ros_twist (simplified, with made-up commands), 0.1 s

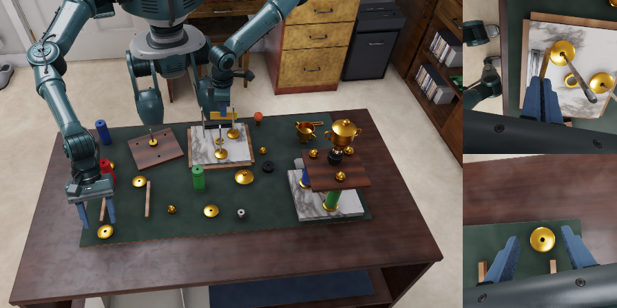R 697 -346 77, 47 -5 -88, -7 -100 2, 57. L 432 83 109, -1 0 -100, 94 -33 -1, 2. Base. Camera 1287 -169 925, -62 20 -76, 31 95 -1

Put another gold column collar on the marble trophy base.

right_twist: {linear: {x: 0.000, y: 0.000, z: 0.000}, angular: {x: 0.00, y: 0.00, z: 0.00}}
right_gripper: {position: 0.057}
left_twist: {linear: {x: -0.007, y: -0.027, z: -0.059}, angular: {x: 0.00, y: -0.01, z: 0.31}}
left_gripper: {position: 0.000}
cmd_vel: {linear: {x: 0.000, y: 0.000}, angular: {z: 0.00}}
